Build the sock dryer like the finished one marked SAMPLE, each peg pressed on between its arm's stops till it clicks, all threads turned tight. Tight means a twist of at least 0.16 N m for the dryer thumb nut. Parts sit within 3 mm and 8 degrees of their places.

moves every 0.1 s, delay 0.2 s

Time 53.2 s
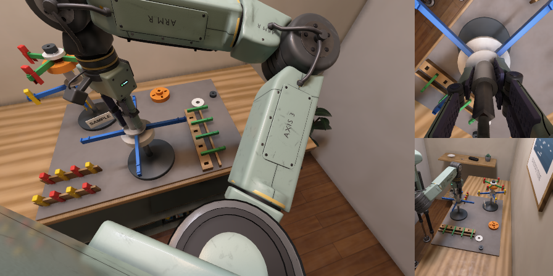C554 R454577322500600500412500548029e541536322

hold
hold
hold
hold
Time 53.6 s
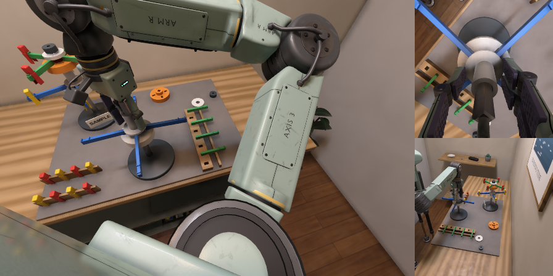C554 R454577322500600500412500548050e541536322

R500489500
R500477500
R500462500
R499455502
R498459514
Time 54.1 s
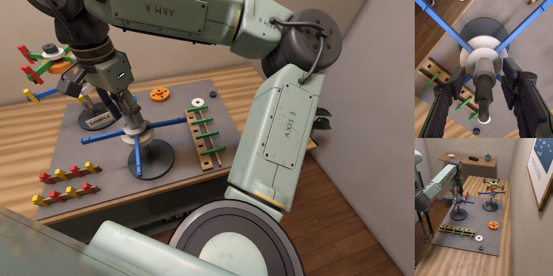C554 R454571322500600500412500548050e541535321

R498473527500500500504
R497497539
R497517545
R496528547500501500500
